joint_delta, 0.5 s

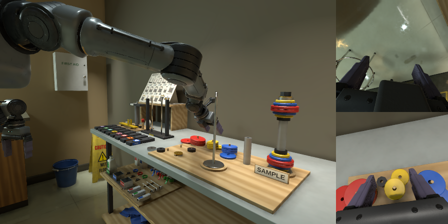R joints 26 74 -37 78 -33 -35 -74, 556 -701 113, 54 -48 -69, -65 -76 2, 70. L joints -21 7 -18 132 -1 -109 20, 278 159 23, 0 0 -100, 0 -100 0, 94. Torso joints 484. Base. Camera -391 -611 309, 98 15 -12, 16 -99 1

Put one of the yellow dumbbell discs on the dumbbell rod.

R472467436494665444419500 L500500500500500501500500 B500500500
